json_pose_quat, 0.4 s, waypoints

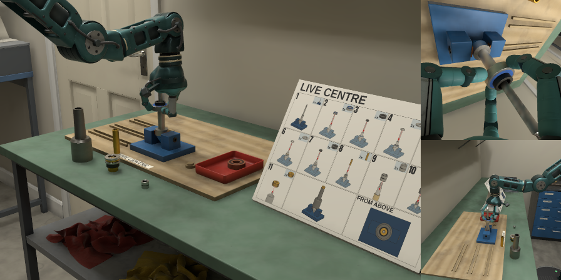R 622 19 140, 25 47 -85, 40 75 53, 37, tips 0 -14 136, 29 17 153, -29 17 153. Camera -484 -966 552, 76 56 -32, 59 -80 -1
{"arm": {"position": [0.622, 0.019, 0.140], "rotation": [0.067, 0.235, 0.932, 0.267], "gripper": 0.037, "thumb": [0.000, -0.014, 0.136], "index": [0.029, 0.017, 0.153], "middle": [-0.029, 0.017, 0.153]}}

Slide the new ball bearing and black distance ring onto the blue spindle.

{"arm": {"position": [0.629, 0.018, 0.141], "rotation": [0.067, 0.234, 0.932, 0.267], "gripper": 0.023, "index": [0.019, 0.011, 0.150], "middle": [-0.020, 0.011, 0.150]}}
